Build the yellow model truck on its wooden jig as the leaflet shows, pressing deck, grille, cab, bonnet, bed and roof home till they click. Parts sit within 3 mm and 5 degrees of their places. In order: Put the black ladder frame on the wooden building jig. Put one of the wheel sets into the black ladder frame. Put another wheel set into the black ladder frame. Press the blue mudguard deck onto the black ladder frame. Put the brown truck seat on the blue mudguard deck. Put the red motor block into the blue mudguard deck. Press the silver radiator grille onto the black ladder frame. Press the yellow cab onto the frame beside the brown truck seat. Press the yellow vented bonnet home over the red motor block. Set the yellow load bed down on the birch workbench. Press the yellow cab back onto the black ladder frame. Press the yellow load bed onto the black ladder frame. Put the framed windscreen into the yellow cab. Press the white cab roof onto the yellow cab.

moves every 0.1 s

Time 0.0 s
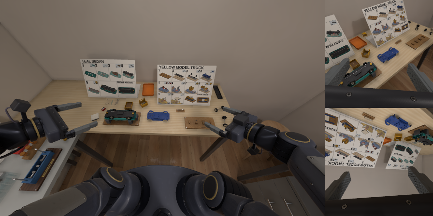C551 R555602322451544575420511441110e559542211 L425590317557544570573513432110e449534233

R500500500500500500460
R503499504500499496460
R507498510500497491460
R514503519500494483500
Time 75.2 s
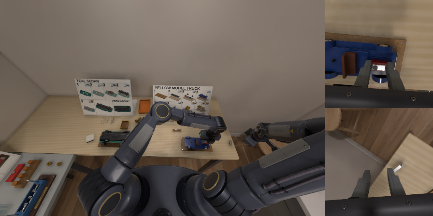C551 R626666320524595522420532449031e590544271 L569686325500600500600500497028e494603325

hold
hold
hold
hold
hold
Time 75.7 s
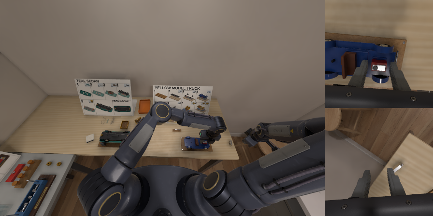C551 R626666320524595522420532449031e590544271 L569686325500600500600500497041e494603325

R497498500500504502500 L496487500e497496502
R494497502499509505500 L492476501501498500500e490488504
R491503504498517508500 L476471504503492498500e474477511
R488511505498523511500 L459473507504486496500
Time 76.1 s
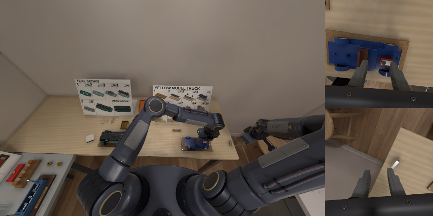C551 R623667322519597516410523464031e590545273 L562677327502600503600498505041e487598328

R487516507497526512500e515515514 L448479511505483495500
R487519506496528513500e521520512 L443484511506481495500
R488520505495527512500e523522512 L443487510505480494500
R488520505495525510500e522523512 L442487511504480494500
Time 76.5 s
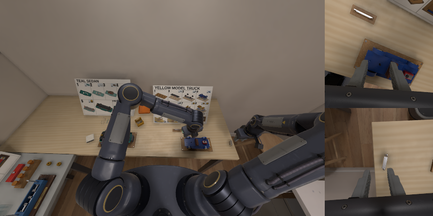C551 R618676325504600504400504503031e598552278 L538670332509599513594487532041e464584333

R490519504496519507500e519521510 L441487511504480494500
R494516502497511504500e512516509 L442488511504481493500
R498509500e506509507 L442490511503481494500
R498503500500501500500e502504503 L440492511503480495500
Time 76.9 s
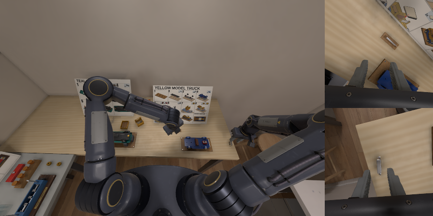C551 R617682326499600500402499517031e604559282 L513665337514597522579476557041e439573329

L440495510502480496500
L441498510501481498500
L439500511500481499500e458488476
L440501510500481499500e461491475
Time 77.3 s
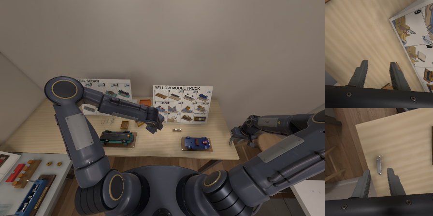C551 R617682326500600500402499517031e604559282 L487665342510596527558473577041e419566318

L440502510501480499500e465490472
L439502510501480499500e469489469
L442502509501481498500e473490470
L444501509501482498500e477491471
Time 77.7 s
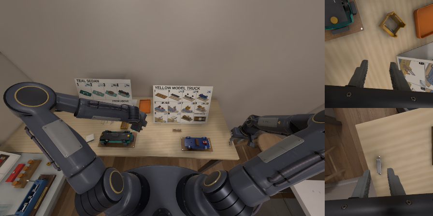C551 R617681326500600500402499517031e604559282 L462665347504595530532470590041e405561305

L455501507501486499500e484494478
L469501505501490500500e491497486
L485500502501495500500
hold
